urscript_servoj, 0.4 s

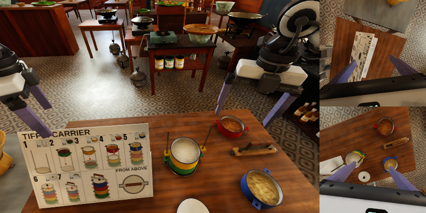R joints 101 63 -83 111 -79 103 -103, 407 -301 1053, -1 0 -100, -47 -88 0, 128. L joints 103 54 -93 91 -82 98 -29, 492 312 1038, 0 0 -100, 92 39 0, 128. Torso joints 384. Base. Camera 153 -11 1359, 73 -10 -68, -13 -99 0
servoj([1.7558, 1.1073, -1.4547, 1.9392, -1.3816, 1.8025, -1.7927]) # right
rq_move(0) # right
servoj([1.8013, 0.9341, -1.6189, 1.5867, -1.4299, 1.7035, -0.5070]) # left
rq_move(0) # left
set_torso([0.384])
set_base([0.000, 0.000, 0.0000])

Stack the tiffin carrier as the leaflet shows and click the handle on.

servoj([1.6416, 1.0967, -1.5126, 1.6865, -1.5290, 1.6869, -1.7484]) # right
set_base([0.000, 0.000, 0.0002])
